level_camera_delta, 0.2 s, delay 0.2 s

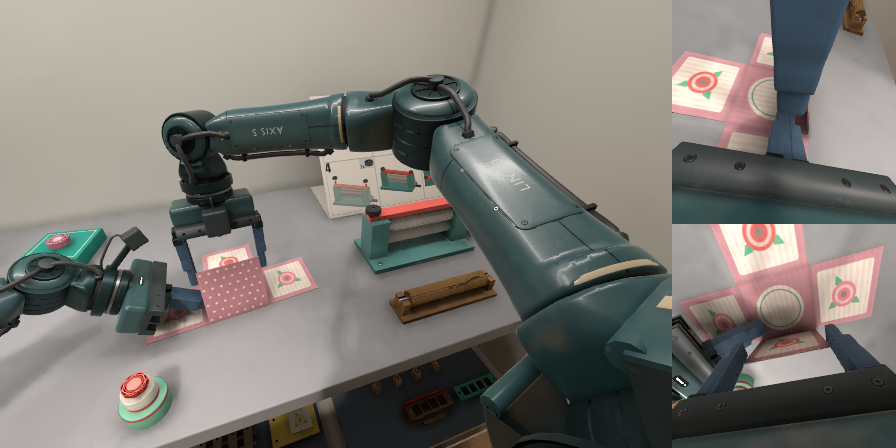R -175 322 362, 6 99 -14, 91 0 41, 97. L -213 380 341, 76 55 35, 41 1 -91, 0. Base. Camera 397, 0 55 84, 100 0 0

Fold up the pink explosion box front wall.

R494522515498499500497 L500503500499500500500 B500500500
